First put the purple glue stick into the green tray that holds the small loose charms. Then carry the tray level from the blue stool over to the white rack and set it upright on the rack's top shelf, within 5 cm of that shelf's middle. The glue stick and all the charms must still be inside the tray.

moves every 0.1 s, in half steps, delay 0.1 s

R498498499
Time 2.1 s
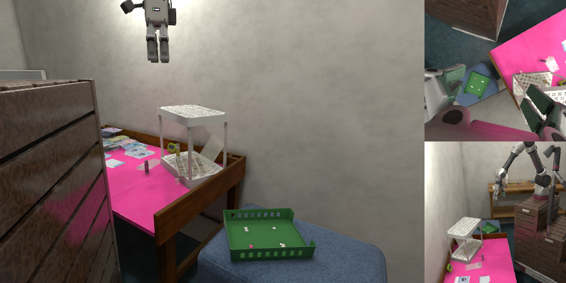C517 R464496412500600500480500598112

R495506504500498500500
R489518514501492498494
R479536532503484499500
R471556548506474499490
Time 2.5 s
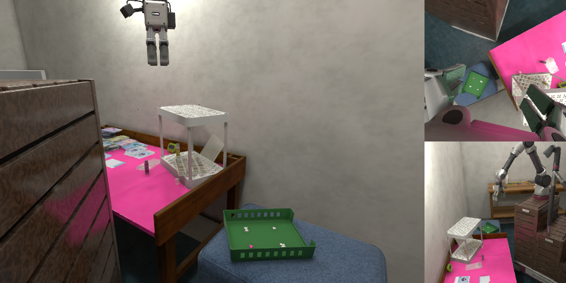C517 R463499414501600500476500597110

R465570558506468499500
R464574560507464497496
R464572560509462497500
R466568557509460497496
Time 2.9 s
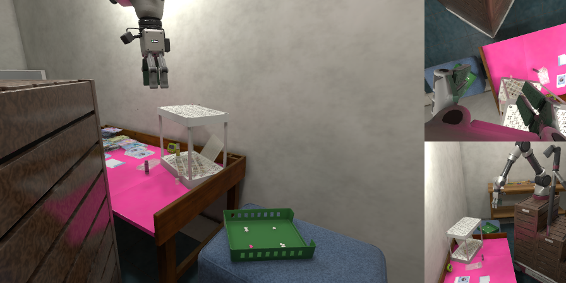C517 R456514426501600503454497589098

R467566555509460497500
R466564552509462497496
R468562553509462497500
R469562552509460497497
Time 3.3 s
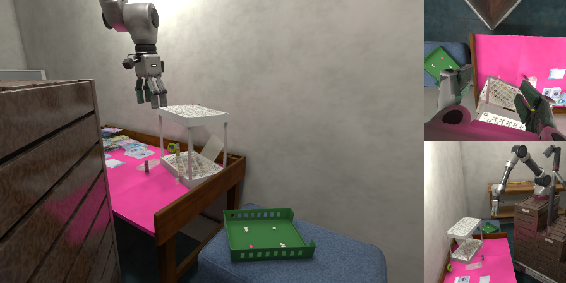C517 R449528438502600509431494572091

R469562552509460497500
R468562553510462495496
R468564553510462495500
R467566555510462495496
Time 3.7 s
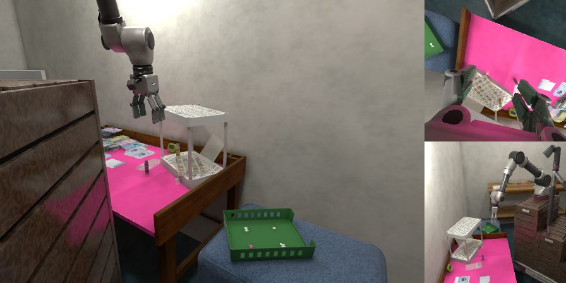C517 R443542449501599515414493550084

R466566557509462494500
R465568558510462492495
R463572562510462492500
R462578563512462493495
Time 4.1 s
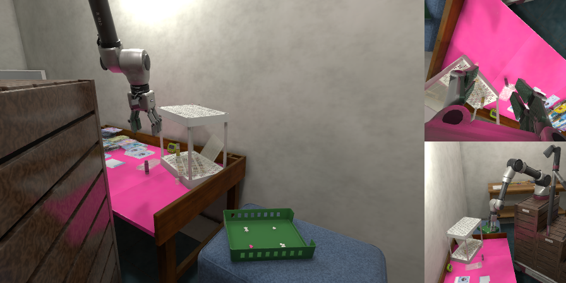C517 R436557461501598521403496524075

R461582565509466494500
R461584565509470494500
R463582562508476495500
R468582553506486499500
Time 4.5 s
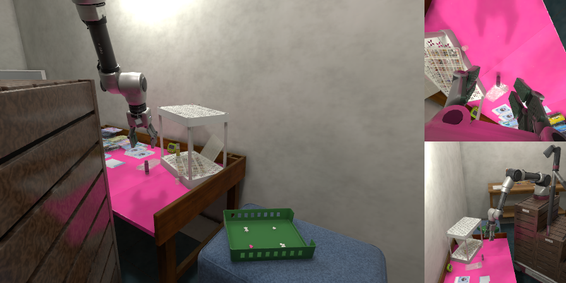C517 R428575475499597526400499501070

R477570540503494499500
R483552527503496499500
R489530517
R495514508
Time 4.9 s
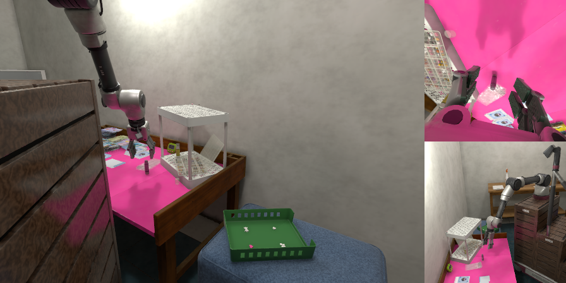C517 R423589482499596527400500495070

R498504503
hold
hold
hold
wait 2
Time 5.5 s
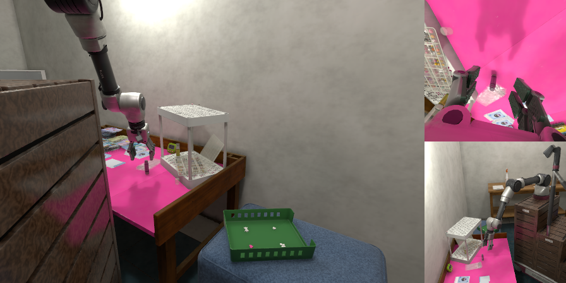C517 R423590483499596528400500495070

R499492497
hold
R498494499
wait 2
R497506508500500500497
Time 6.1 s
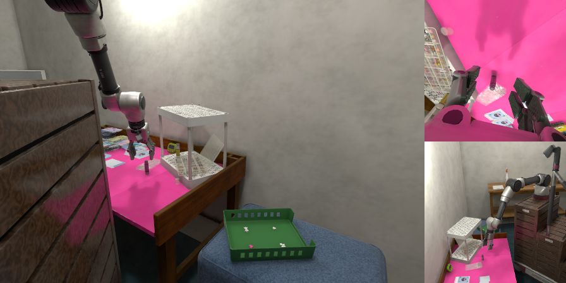C517 R423590483499596528400500495070

R494518520500500500490
R493534536
R492544545500498500484
R492552545
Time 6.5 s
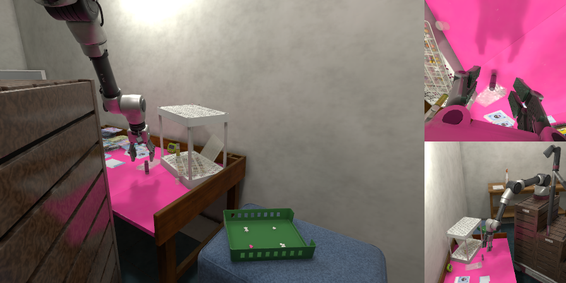C517 R422594488498596527400500495062

R493552541
R496550533
R497546524
R497538515
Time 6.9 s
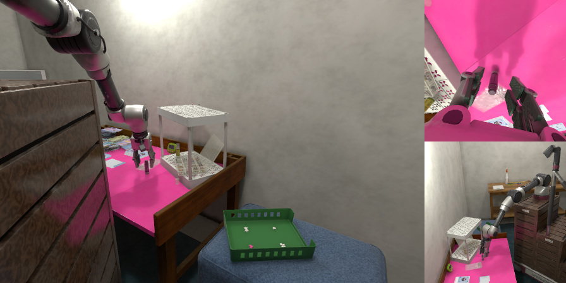C517 R421605497498596527400500495055

R499528509
R500514504
hold
hold
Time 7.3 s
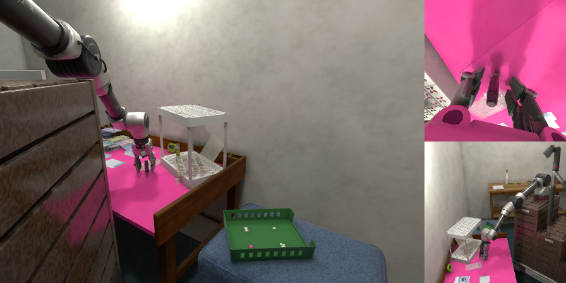C517 R421612499498596527400500495055

R499496497500500500460
R498496499500500500460
R498496499500500500460
hold
R501496498501500498460
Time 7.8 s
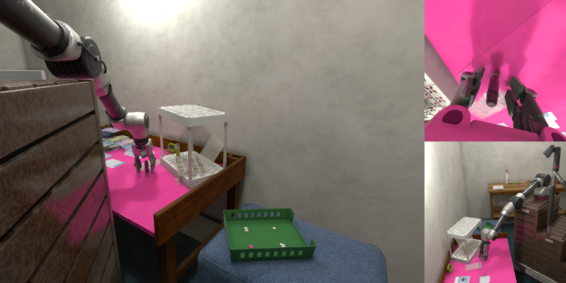C517 R421612499498596527400500495051

R501496498501500498469
hold
R498496499
hold
hold
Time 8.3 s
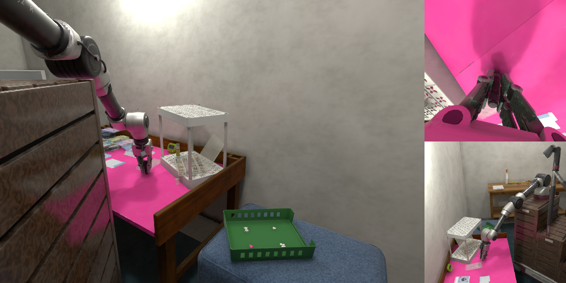C517 R421612499499596527400500495016

hold
R499480497
R499460494
R501428491
R504408483
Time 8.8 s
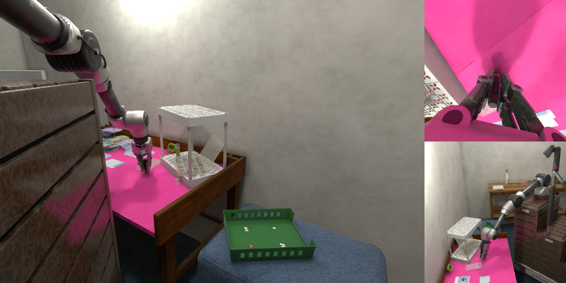C517 R421609499499596528400500495016

R512400467499502502500
R522408447
R536428426498506499500
R546448410498508499500
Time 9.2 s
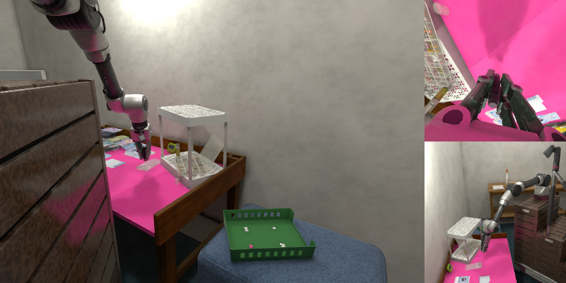C517 R423591492498596529400499496016

R553462403498508499500
R559466405498510499500
R562470407498512499500
R567474407498512499500
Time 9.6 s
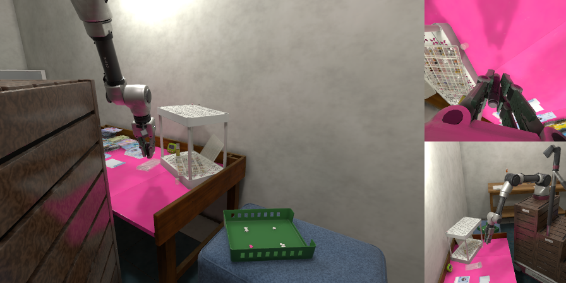C517 R434582474500596528400500501016

R570476410498514499500
R575480413498516499500
R580484416500518500500
R584488418500518500500
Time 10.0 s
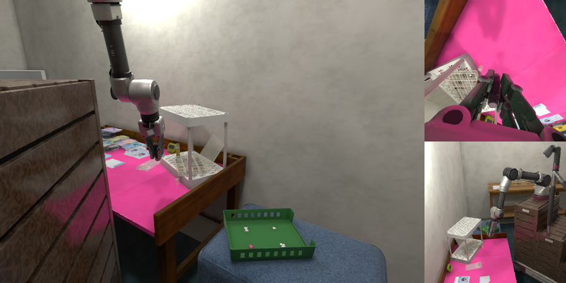C517 R448577455503596528401500511016

R585492419498520499500
R588494423499520497500
R590498427499522497500
R593502429500522500500
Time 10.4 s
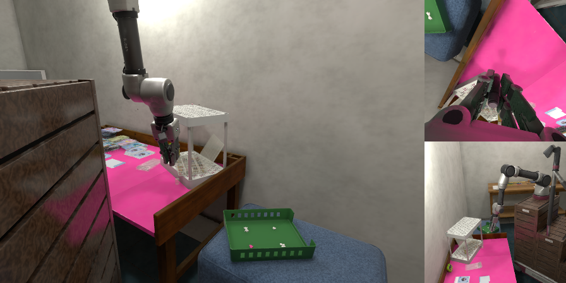C517 R465576439507596527403500525016

R595508433500524500500
R598510437500524500500
R599512442499524497500
R600514445499524497500
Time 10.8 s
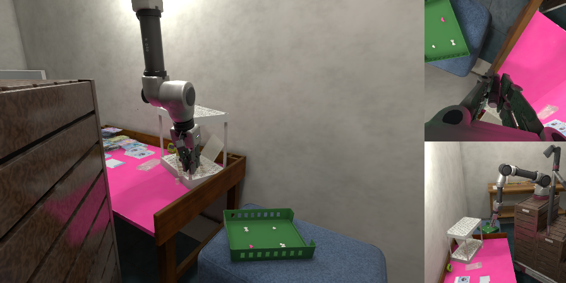C517 R485577425511596526409499540016

R600518445499524497500
R601518446500524500500
R601518446500524500500
R600516448501522498500
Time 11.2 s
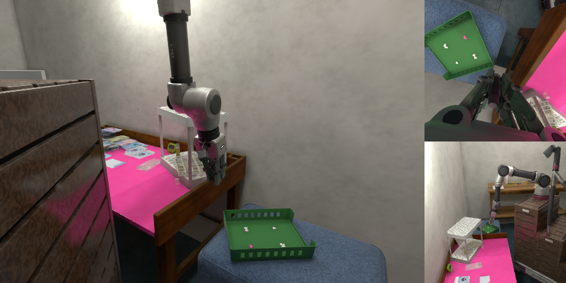C517 R506581414515596523417500555016

R598520447499522497500
R598522447499522497500
R588530448499520497500
R575536451501518498500
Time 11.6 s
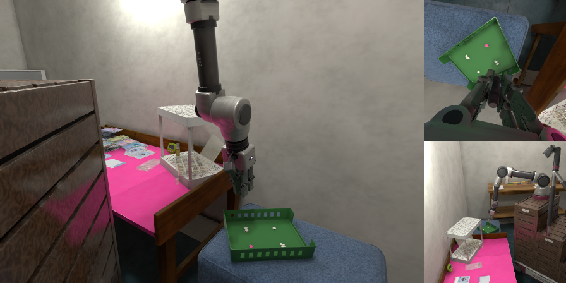C517 R527586403519596521427500568016

R552534460500512500500
R534526472500508500500
R519514486
R508506491
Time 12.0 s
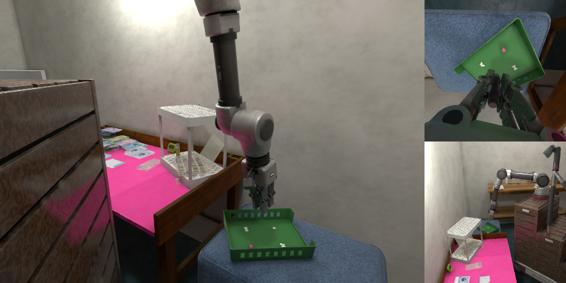C517 R539593395521596519434500575016

R502500497501502498500
hold
R500496500
hold
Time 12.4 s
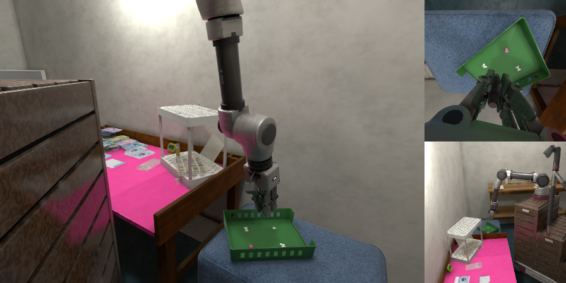C517 R540595393522596519435500576016

R500498500
R500512507
R503530514499498502500
R504556519
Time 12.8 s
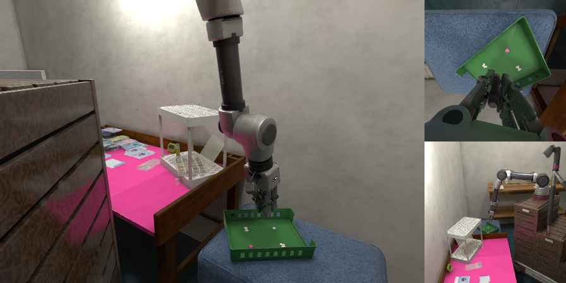C517 R540596394522596519435500576016

R505572522500498500500
R504580517500498500500
R502574511
R500560504
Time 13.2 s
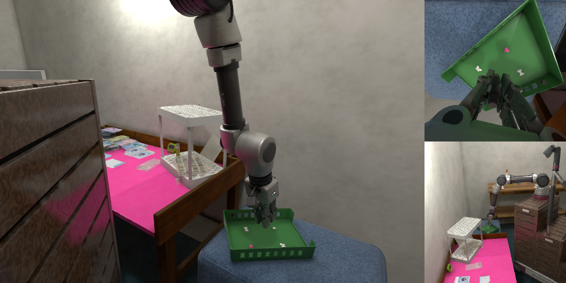C517 R542610398520596518433500575016

R499544502
R498530499
R498524499
R500512500
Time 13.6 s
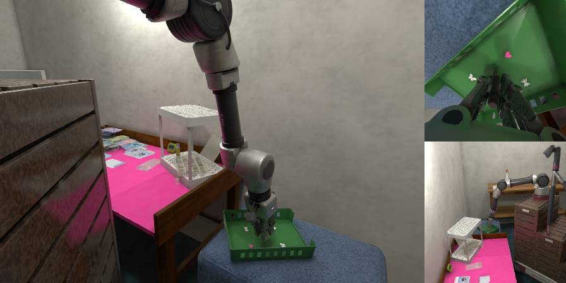C517 R542621399520596518433500575016

hold
hold
R498502499500498500526
hold
